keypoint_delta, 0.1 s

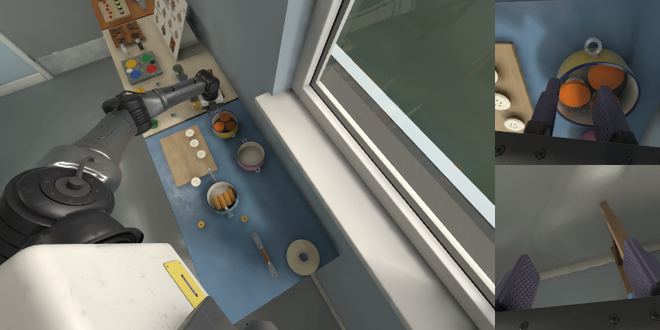R -249 836 -446, 0 100 0, -32 0 95, 94. L -156 774 575, 0 100 0, 96 0 26, 38. Base. Head 46 69. Camera 878, 0 93 36, 100 0 0

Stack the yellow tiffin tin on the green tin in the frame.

R500500500 L472498499484500504516500496 B500500500
